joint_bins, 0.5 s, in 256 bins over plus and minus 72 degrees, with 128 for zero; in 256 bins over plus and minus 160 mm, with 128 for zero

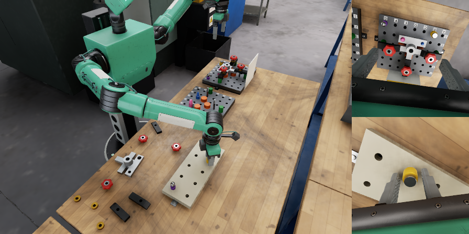R joints 100 17 -117 55 -68 77 -16, 771 -169 43, 0 -1 -100, 75 -66 0, 39. L joints 12 114 10 117 122 -98 39, 387 453 286, 0 -1 -100, -18 98 0, 110. Torso joints 568. Base. Camera 1070 -683 824, -50 54 -67, 75 66 -4

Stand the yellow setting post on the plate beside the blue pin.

127 128 128 128 128 127 128 89 128 128 128 128 128 128 128 255 128 128 128 128
